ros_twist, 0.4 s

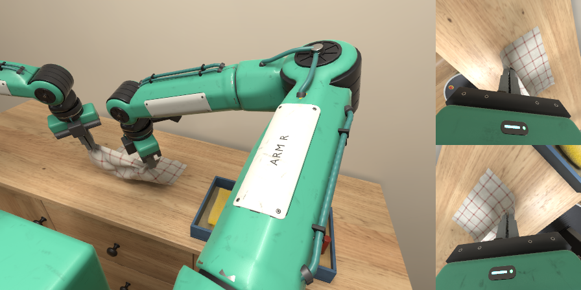R 520 44 114, 24 0 -97, -62 -77 -15, 3. L 520 241 118, 25 -1 -97, 70 -69 19, 2. Base. Camera 71 -267 561, 78 22 -58, 32 -95 7

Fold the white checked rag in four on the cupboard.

right_twist: {linear: {x: -0.145, y: -0.002, z: -0.066}, angular: {x: 0.00, y: 0.48, z: 0.00}}
right_gripper: {position: 0.006}
left_twist: {linear: {x: -0.144, y: -0.001, z: -0.067}, angular: {x: 0.00, y: 0.47, z: 0.00}}
left_gripper: {position: 0.000}
cmd_vel: {linear: {x: 0.000, y: 0.000}, angular: {z: 0.000}}
